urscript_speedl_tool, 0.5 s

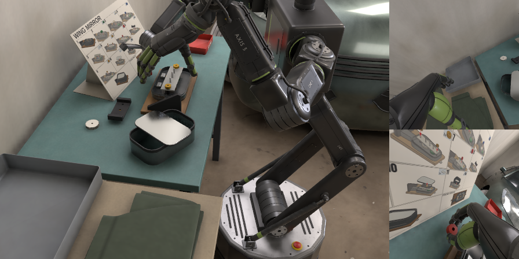R -190 931 1528, 2 100 0, -14 0 99, 19, tips 15 30 124, 23 63 125, 6 65 125, -10 43 56, -22 42 51. L -57 518 843, 0 100 0, 100 0 8, 96, tips 15 12 123, 21 -106 124, 4 -106 125, -13 -107 122, -28 -104 102. Base. Camera 1791, 1 63 77, 100 -1 0

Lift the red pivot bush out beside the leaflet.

speedl(in_tool([0.000, 0.000, 0.028, 0.00, 0.00, 0.00]), a=5) # right
rq_move(245) # right
set_thumb([0.000, 0.000, 0.000]) # right
set_index([0.000, 0.000, 0.000]) # right
set_middle([0.000, 0.000, 0.000]) # right
set_ring([0.000, 0.000, 0.000]) # right
set_little([0.000, 0.000, 0.000]) # right
speedl(in_tool([0.000, 0.000, 0.000, 0.00, 0.00, 0.00]), a=5) # left
rq_move(0) # left
set_thumb([0.000, 0.000, 0.000]) # left
set_index([0.000, 0.000, 0.000]) # left
set_middle([0.000, 0.000, 0.000]) # left
set_ring([0.000, 0.000, 0.000]) # left
set_little([0.000, 0.000, 0.000]) # left
set_base([0.000, 0.000, 0.000])
